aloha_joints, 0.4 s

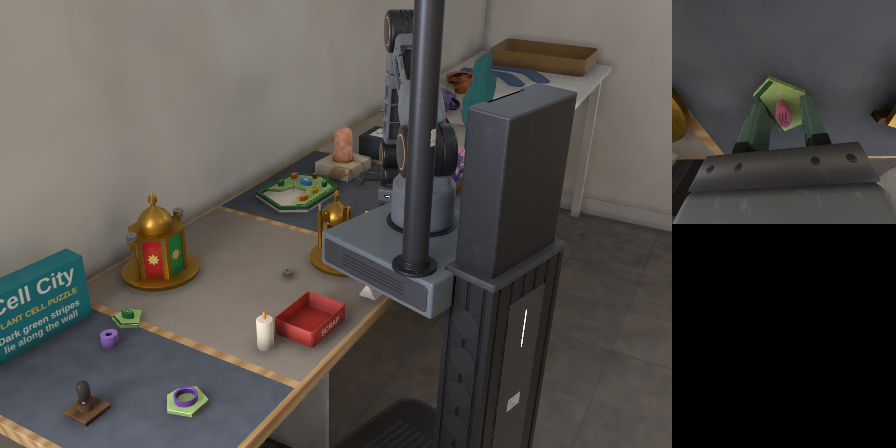R joints 37 43 130 1 7 -62, 315 -189 826, 0 1 -100, 42 -91 -1, 39. Torso joints 577. Base. Camera -849 1144 1693, 64 -62 -45, -69 -72 0
[0.639, 0.757, 2.261, 0.016, 0.129, -1.090, 0.41, 0.577, 0.000, 0.000, 0.000]

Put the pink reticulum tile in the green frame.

[0.640, 0.760, 2.260, 0.016, 0.125, -1.091, 0.00, 0.577, 0.000, 0.000, 0.000]
